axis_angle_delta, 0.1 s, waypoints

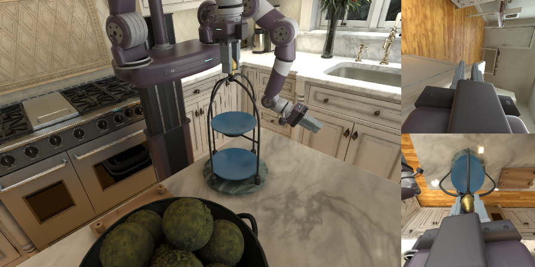R 385 -45 393, -1 1 -100, 20 -98 -1, 29. L 484 344 60, 85 30 -44, 49 -12 86, 18. Base. Camera 863 -527 587, -69 51 -51, 63 77 -10

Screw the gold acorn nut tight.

right position: 0.0 0.0 0.0; rotation: -0.02 0.00 -1.00 40.0; gripper: 0.1
left position: 0.0 -0.1 0.0
base: 0.0 0.1 0.0
